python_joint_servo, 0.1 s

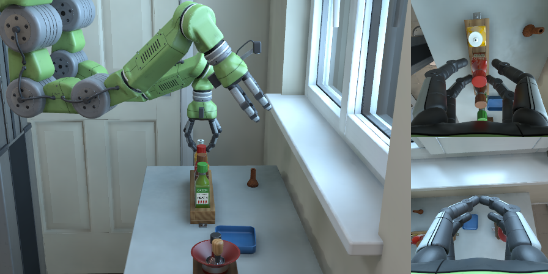R joints 14 -4 85 53 49 -119 120, 629 -299 397, 61 0 -79, 0 -100 0, 0, tips 18 -6 146, 18 7 145, -18 24 146, -18 -24 146. L joints -15 -10 63 60 61 -149 -108, 491 91 169, 0 0 -100, 100 -6 0, 42, tips 19 29 146, 18 -29 147, -18 -20 149, -18 20 149. Torso joints 765. Base. Camera 504 -1449 719, 0 95 -32, 100 0 1
right.servo_j([0.251, -0.066, 1.478, 0.920, 0.856, -2.078, 2.091])
right.gripper.move(0.000)
right.move_thumb(0.018, -0.006, 0.146)
right.move_index(0.018, 0.007, 0.145)
right.move_middle(-0.018, 0.024, 0.146)
right.move_ring(-0.018, -0.024, 0.146)
left.servo_j([-0.254, -0.168, 1.096, 1.047, 1.066, -2.601, -1.877])
left.gripper.move(0.042)
left.move_thumb(0.019, 0.029, 0.146)
left.move_index(0.018, -0.029, 0.147)
left.move_middle(-0.018, -0.020, 0.149)
left.move_ring(-0.018, 0.020, 0.149)
torso.move(0.765)
base.move(0.000, 0.000, 0.000)

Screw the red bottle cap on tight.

right.servo_j([0.251, -0.067, 1.476, 0.920, 0.855, -2.076, 2.089])
right.move_thumb(0.018, -0.004, 0.145)
right.move_index(0.018, 0.005, 0.144)
right.move_middle(-0.018, 0.023, 0.146)
left.servo_j([-0.259, -0.089, 0.984, 1.097, 1.090, -2.642, -2.361])
left.gripper.move(0.043)
left.move_index(0.018, -0.030, 0.147)
left.move_middle(-0.018, -0.006, 0.145)
left.move_ring(-0.018, 0.007, 0.145)
torso.move(0.766)
